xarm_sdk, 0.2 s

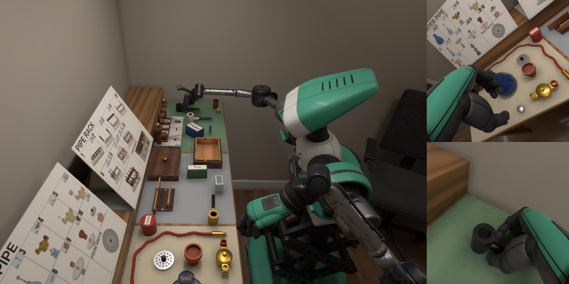R 607 -691 24, 35 -7 -93, 6 -99 10, 16, tips 15 25 124, 16 69 125, 7 44 74, -10 41 66, -22 39 60. L 373 360 262, 0 0 -100, -100 -1 0, 31, tips 15 -24 124, 23 -70 125, 6 -70 125, -10 -41 66, -21 -39 59. Base. Camera 533 805 867, -6 -80 -59, -100 4 5
right.set_servo_cartesian([606.8, -691.2, 23.7, 174.0, -20.0, 5.3])
right.set_gripper_position(140)
right.move_thumb(15.0, 25.3, 124.1)
right.move_index(15.5, 68.6, 124.9)
right.move_middle(6.7, 43.7, 74.3)
right.move_ring(-9.7, 40.6, 65.8)
right.move_little(-21.5, 38.8, 59.9)
left.set_servo_cartesian([373.5, 360.4, 262.4, 179.8, 0.0, -89.5])
left.set_gripper_position(272)
left.move_thumb(14.8, -24.0, 124.2)
left.move_index(23.5, -69.6, 125.4)
left.move_middle(6.2, -69.8, 125.4)
left.move_ring(-9.8, -40.5, 66.1)
left.move_little(-21.4, -39.2, 59.4)
base.move(0.0, 0.0, 0.0)

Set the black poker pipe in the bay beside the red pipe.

right.set_servo_cartesian([607.0, -691.2, 22.4, 174.1, -20.0, 5.2])
right.set_gripper_position(137)
right.move_thumb(15.4, 24.7, 124.1)
right.move_index(15.5, 68.5, 124.9)
right.move_middle(6.7, 43.8, 74.4)
right.move_ring(-9.8, 40.8, 65.1)
right.move_little(-21.3, 38.7, 60.0)
left.set_servo_cartesian([373.6, 360.3, 262.3, 179.8, 0.0, -89.5])
left.move_thumb(14.7, -24.0, 124.2)
left.move_index(23.5, -69.3, 125.3)
left.move_ring(-9.8, -40.5, 66.2)
left.move_little(-21.4, -39.5, 59.6)
